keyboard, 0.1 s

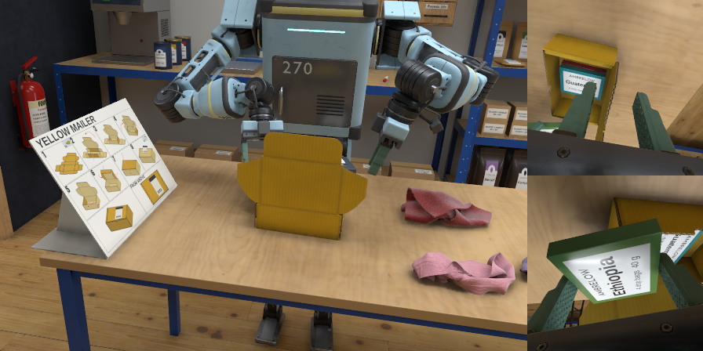R 15 445 1164, 7 87 -49, 99 -1 13, 84. L 264 362 971, -30 95 10, -24 2 -97, 40. Base. Camera 571, 1 38 93, 100 -3 0

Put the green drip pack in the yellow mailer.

R> d5 f3 s9 e7 x2
